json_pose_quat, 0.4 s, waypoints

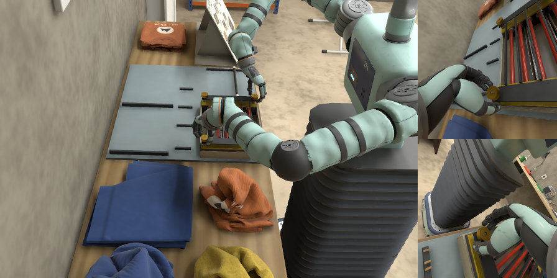R 341 -242 79, 0 0 -100, -59 81 0, 35, tips 13 15 104, 20 63 105, 6 62 105. L 528 1 80, 0 -1 -100, -60 80 -1, 33, tips 12 -17 104, 20 -63 106, 5 -64 105. Base. Camera 563 979 927, -4 -75 -66, -100 1 5
{"right": {"position": [0.341, -0.242, 0.079], "rotation": [0.001, -0.312, 0.950, 0.001], "gripper": 0.035, "thumb": [0.013, 0.015, 0.104], "index": [0.020, 0.063, 0.105], "middle": [0.006, 0.062, 0.105]}, "left": {"position": [0.528, 0.001, 0.080], "rotation": [0.002, 0.315, -0.949, 0.004], "gripper": 0.033, "thumb": [0.012, -0.017, 0.104], "index": [0.020, -0.063, 0.106], "middle": [0.005, -0.064, 0.105]}, "base": [0.000, 0.000, 0.000]}

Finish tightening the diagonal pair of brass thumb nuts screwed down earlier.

{"right": {"position": [0.339, -0.255, 0.122], "rotation": [0.001, -0.254, 0.967, 0.001], "gripper": 0.040, "thumb": [0.013, 0.013, 0.105], "index": [0.020, 0.065, 0.105], "middle": [0.006, 0.066, 0.105]}, "left": {"position": [0.523, 0.021, 0.134], "rotation": [0.002, 0.348, -0.937, 0.004], "gripper": 0.040, "thumb": [0.012, -0.013, 0.104], "index": [0.020, -0.065, 0.105], "middle": [0.005, -0.066, 0.105]}}
